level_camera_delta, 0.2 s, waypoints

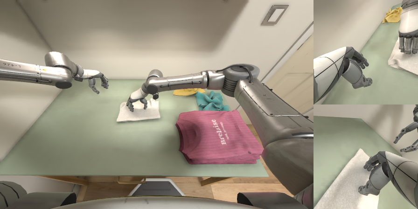R -113 536 429, 0 100 0, -100 0 -10, 61, tips 12 12 134, 25 89 135, 7 89 135, -12 90 131. L -329 434 500, 0 100 0, -50 0 -86, 40, tips 14 -22 134, 25 -79 136, 7 -79 136, -11 -79 131. Base. Head 0 49. Camera 1327, 0 76 66, 100 0 0

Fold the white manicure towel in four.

R500509500500500500501t500500500i500499500m500500500r500499500 L500500499500502500500t500500500i500500500m500500500 B500500500 E499500
